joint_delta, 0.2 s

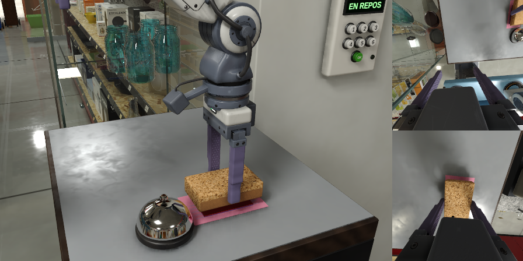R joints -2 30 101 0 49 2, 719 -169 38, 0 0 -100, 0 -100 0, 61. L joints -5 -12 104 0 88 5, 538 161 289, 0 0 -100, 0 -100 0, 80. Torso joints 934. Camera 479 -626 370, 35 83 -42, 92 -39 0

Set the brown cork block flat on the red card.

R500510507500483500494
